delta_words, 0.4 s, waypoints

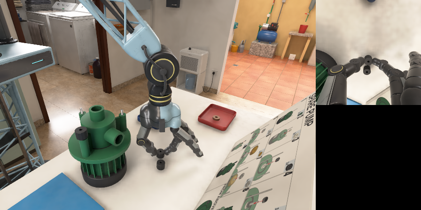R 22 431 458, 4 100 1, 100 -4 7, 18, tips 0 -22 175, 30 114 165, 0 20 178, -30 115 164. Base. Camera 467, 2 51 86, 100 -3 0

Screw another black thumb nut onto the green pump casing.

R left 1 up 47 ccw 1 close 15t500513495i500487508m500479492r500487509 B500500500
